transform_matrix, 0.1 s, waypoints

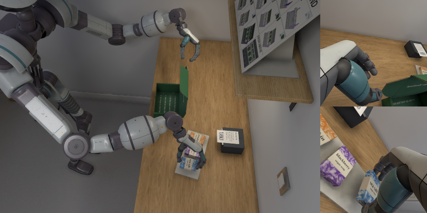R 895 -223 929, 0 -47 -88, 100 1 0, 76, tips 22 9 153, 31 107 155, 6 103 154. L 738 368 1063, -3 -75 -66, -94 -21 28, 36, tips 21 -30 153, 30 -86 155, 6 -86 154. Base. Camera 916 -831 2220, -16 56 -81, 96 28 0
right matrix: -0.010 1.000 0.003 0.895 0.881 0.010 -0.473 -0.223 -0.473 -0.002 -0.881 0.929; gripper: 0.076; thumb: 0.022 0.009 0.153; index: 0.031 0.107 0.155; middle: 0.006 0.103 0.154
left matrix: 0.353 -0.935 -0.025 0.738 -0.621 -0.214 -0.754 0.368 0.700 0.282 -0.656 1.063; gripper: 0.036; thumb: 0.021 -0.030 0.153; index: 0.030 -0.086 0.155; middle: 0.006 -0.086 0.154
base: 0.000 0.000 0.000

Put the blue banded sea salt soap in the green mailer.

right matrix: -0.143 0.987 0.074 0.881 0.871 0.161 -0.465 -0.213 -0.471 -0.002 -0.882 0.971; gripper: 0.062; thumb: 0.022 0.027 0.153; index: 0.030 0.092 0.154; middle: 0.006 0.101 0.154
left matrix: 0.349 -0.937 -0.030 0.738 -0.622 -0.208 -0.755 0.368 0.701 0.282 -0.655 1.062; thumb: 0.021 -0.029 0.153; middle: 0.006 -0.086 0.155
